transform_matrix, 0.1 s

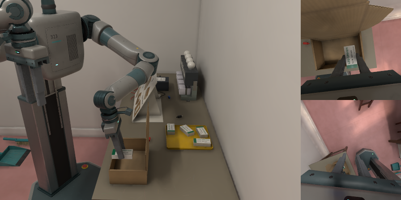R 465 -422 478, 0 0 -100, -100 0 0, 40. L 542 -125 124, 18 10 -98, 50 -86 0, 41. Base. Camera 1137 -848 817, -48 77 -43, 85 53 0
right matrix: 0.002 -1.000 0.003 0.465 -1.000 -0.002 -0.002 -0.422 0.002 -0.003 -1.000 0.478; gripper: 0.040
left matrix: 0.846 0.502 0.180 0.542 0.491 -0.865 0.105 -0.125 0.208 0.000 -0.978 0.124; gripper: 0.041
base: 0.000 0.000 0.000

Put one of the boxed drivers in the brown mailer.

right matrix: 0.002 -1.000 0.002 0.465 -1.000 -0.002 -0.002 -0.423 0.002 -0.002 -1.000 0.478
left matrix: 0.846 0.502 0.180 0.548 0.491 -0.865 0.106 -0.123 0.209 -0.001 -0.978 0.108; gripper: 0.031
